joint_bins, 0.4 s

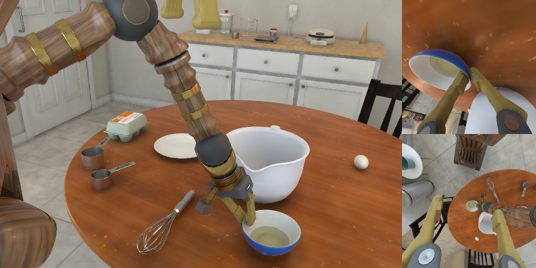R joints 149 -6 73 58 150 104 -117, 358 66 517, 0 0 -100, 0 100 0, 100. L joints 121 6 7 97 72 4 -43, 565 215 53, 42 -6 -91, -48 83 -28, 4. Torso joints 377. Camera 206 -338 553, 36 84 -41, 92 -39 3

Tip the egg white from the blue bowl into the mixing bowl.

128 128 128 128 128 128 128 255 151 78 85 138 144 79 169 1 128
